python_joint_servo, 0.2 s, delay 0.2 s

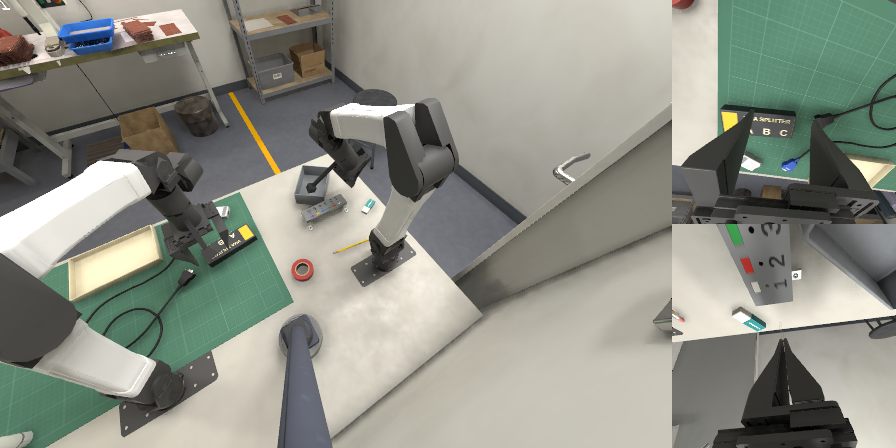R joints 3 -4 118 67 122 90, 305 -338 80, 0 -53 -85, 100 6 -3, 3. L joints 38 13 93 77 90 42, 268 102 111, -5 3 -100, -7 100 3, 75. Camera -100 -36 632, 46 -28 -84, -52 -86 0
right.servo_j([0.057, -0.066, 2.063, 1.175, 2.124, 1.565])
right.gripper.move(0.003)
left.servo_j([0.655, 0.231, 1.617, 1.350, 1.566, 0.728])
left.gripper.move(0.075)

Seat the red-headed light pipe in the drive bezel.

right.servo_j([0.097, -0.045, 2.182, 1.067, 2.152, 1.692])
right.gripper.move(0.000)
